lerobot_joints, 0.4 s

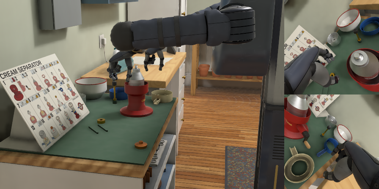R joints 49 100 -68 119 88 -33 -3, 426 -411 159, 0 0 -100, 92 39 0, 36, tips 15 12 124, 15 82 125, 7 44 75, -10 40 65, -22 39 59. L joints 85 9 -94 101 47 -79 79, 514 -93 177, 1 2 -100, -95 30 0, 47, tips 15 -16 124, 24 -77 125, 7 -78 125, -10 -40 66, -22 -39 60. Torso joints 708. Base. Camera 156 1319 517, 18 -95 -27, -98 -19 0
{"right_j1.pos": 49.1, "right_j2.pos": 99.9, "right_j3.pos": -68.1, "right_j4.pos": 119.2, "right_j5.pos": 88.2, "right_j6.pos": -33.1, "right_j7.pos": -3.1, "right_grip.pos": 37, "right_thumb_x.pos": 14.8, "right_thumb_y.pos": 11.8, "right_thumb_z.pos": 124.4, "right_index_x.pos": 15.1, "right_index_y.pos": 81.6, "right_index_z.pos": 125.2, "right_middle_x.pos": 6.6, "right_middle_y.pos": 43.5, "right_middle_z.pos": 74.6, "right_ring_x.pos": -9.5, "right_ring_y.pos": 40.0, "right_ring_z.pos": 65.5, "right_little_x.pos": -21.6, "right_little_y.pos": 38.8, "right_little_z.pos": 59.0, "left_j1.pos": 84.7, "left_j2.pos": 9.3, "left_j3.pos": -93.9, "left_j4.pos": 100.8, "left_j5.pos": 46.8, "left_j6.pos": -78.7, "left_j7.pos": 79.1, "left_grip.pos": 49, "left_thumb_x.pos": 14.6, "left_thumb_y.pos": -16.0, "left_thumb_z.pos": 124.0, "left_index_x.pos": 23.8, "left_index_y.pos": -77.3, "left_index_z.pos": 125.4, "left_middle_x.pos": 6.6, "left_middle_y.pos": -77.9, "left_middle_z.pos": 125.1, "left_ring_x.pos": -9.9, "left_ring_y.pos": -39.9, "left_ring_z.pos": 65.9, "left_little_x.pos": -21.5, "left_little_y.pos": -39.3, "left_little_z.pos": 59.7, "t1.pos": 708.3, "forward.pos": 0.0, "left.pos": 0.0, "turn_left.pos": 0.0}

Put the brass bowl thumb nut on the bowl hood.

{"right_j1.pos": 49.0, "right_j2.pos": 99.8, "right_j3.pos": -68.3, "right_j4.pos": 119.1, "right_j5.pos": 88.1, "right_j6.pos": -33.0, "right_j7.pos": -3.2, "right_grip.pos": 37, "right_thumb_x.pos": 14.7, "right_thumb_y.pos": 11.6, "right_thumb_z.pos": 124.4, "right_index_x.pos": 15.2, "right_index_y.pos": 81.6, "right_index_z.pos": 125.1, "right_middle_x.pos": 6.6, "right_middle_y.pos": 43.5, "right_middle_z.pos": 73.7, "right_ring_x.pos": -9.5, "right_ring_y.pos": 40.0, "right_ring_z.pos": 65.6, "right_little_x.pos": -21.3, "right_little_y.pos": 39.0, "right_little_z.pos": 58.6, "left_j1.pos": 78.2, "left_j2.pos": 16.9, "left_j3.pos": -98.2, "left_j4.pos": 96.4, "left_j5.pos": 39.8, "left_j6.pos": -68.9, "left_j7.pos": 78.1, "left_grip.pos": 49, "left_thumb_x.pos": 14.6, "left_thumb_y.pos": -15.8, "left_thumb_z.pos": 124.0, "left_index_x.pos": 23.8, "left_index_y.pos": -77.3, "left_index_z.pos": 125.4, "left_middle_x.pos": 6.5, "left_middle_y.pos": -77.3, "left_middle_z.pos": 125.0, "left_ring_x.pos": -9.9, "left_ring_y.pos": -39.8, "left_ring_z.pos": 65.8, "left_little_x.pos": -21.3, "left_little_y.pos": -39.3, "left_little_z.pos": 59.9, "t1.pos": 709.7, "forward.pos": 0.0, "left.pos": 0.0, "turn_left.pos": 0.0}
